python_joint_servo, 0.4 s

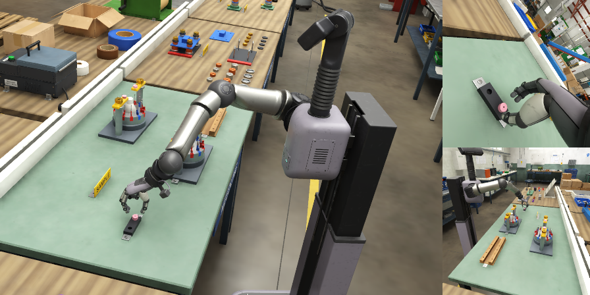R joints 106 -4 52 70 -101 -54 91, 591 102 53, 0 0 -100, 99 -12 0, 32, tips 13 17 105, 20 62 105, 5 62 106, -8 34 56. Torso joints 775. Base. Camera 536 1289 1000, -13 -85 -51, -99 9 11
arm.servo_j([1.852, -0.073, 0.901, 1.225, -1.761, -0.937, 1.591])
arm.gripper.move(0.032)
arm.move_thumb(0.013, 0.017, 0.105)
arm.move_index(0.020, 0.062, 0.105)
arm.move_middle(0.005, 0.062, 0.106)
arm.move_ring(-0.008, 0.034, 0.056)
torso.move(0.775)
base.move(0.000, 0.000, 0.000)

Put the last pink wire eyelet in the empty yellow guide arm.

arm.servo_j([1.842, -0.077, 0.893, 1.221, -1.768, -0.929, 1.599])
arm.move_index(0.020, 0.061, 0.105)
arm.move_middle(0.005, 0.062, 0.105)
arm.move_ring(-0.008, 0.034, 0.055)
